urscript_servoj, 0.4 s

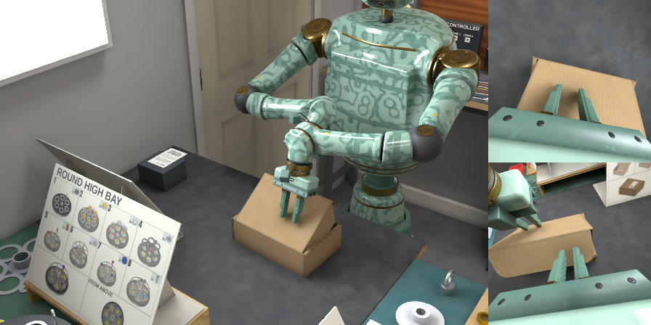R joints 63 20 -85 124 58 -128 131, 443 -27 164, 74 4 -67, 7 -100 2, 14. L joints 79 19 -83 81 92 -100 97, 562 79 132, 27 2 -96, 7 -100 0, 30. Torso joints 390. Base. Camera 1475 885 1000, -59 -63 -50, -71 70 -4
servoj([1.1053, 0.3501, -1.4837, 2.1569, 1.0119, -2.2262, 2.2779]) # right
rq_move(222) # right
servoj([1.3849, 0.3287, -1.4506, 1.4187, 1.6052, -1.7477, 1.6955]) # left
rq_move(185) # left
set_torso([0.390])
set_base([0.000, 0.000, 0.0000])

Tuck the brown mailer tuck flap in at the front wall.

servoj([1.0814, 0.2872, -1.6039, 1.9628, 0.8092, -1.9984, 2.2218]) # right
servoj([1.3632, 0.3361, -1.4615, 1.4375, 1.5823, -1.7330, 1.7066]) # left
set_base([0.000, 0.000, 0.0004])
